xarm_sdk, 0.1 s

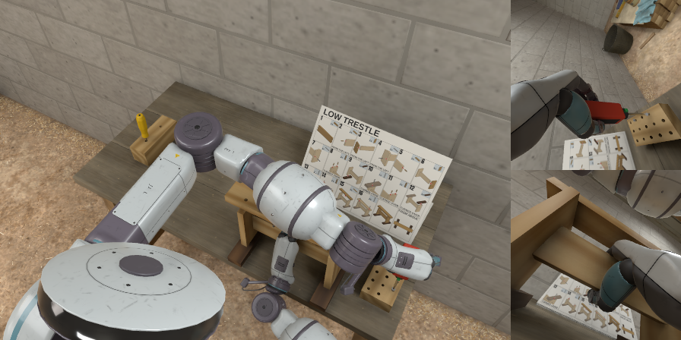R 660 1 100, 98 5 -19, 19 0 98, 22, tips 23 30 149, 31 80 151, 7 66 151. L 630 -312 235, 63 6 -78, -16 98 -6, 35, tips 21 -27 153, 30 -83 154, 5 -83 154. Base. Camera 7 -301 1222, 53 36 -77, 52 -85 -4
right.set_servo_cartesian([659.7, 1.0, 100.2, 101.2, -0.4, 93.0])
right.set_gripper_position(160)
right.move_thumb(22.6, 30.1, 149.4)
right.move_index(30.9, 80.0, 150.8)
right.move_middle(6.6, 65.7, 151.0)
left.set_servo_cartesian([629.9, -311.6, 234.8, -175.4, 38.9, -167.6])
left.set_gripper_position(252)
left.move_thumb(21.0, -27.2, 153.1)
left.move_index(30.1, -82.5, 154.2)
left.move_middle(5.1, -83.3, 153.8)
base.move(0.0, 0.0, 0.0)

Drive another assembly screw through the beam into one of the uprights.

right.set_servo_cartesian([659.4, 1.1, 100.1, 101.8, -0.2, 93.0])
right.set_gripper_position(51)
right.move_thumb(26.7, 70.9, 135.4)
right.move_index(29.8, 65.7, 147.6)
right.move_middle(6.9, 58.4, 148.1)
left.set_servo_cartesian([630.0, -311.5, 233.9, -175.5, 38.8, -167.7])
left.set_gripper_position(145)
left.move_thumb(24.4, -55.8, 145.2)
left.move_index(28.8, -64.8, 148.6)
left.move_middle(6.6, -72.0, 149.5)
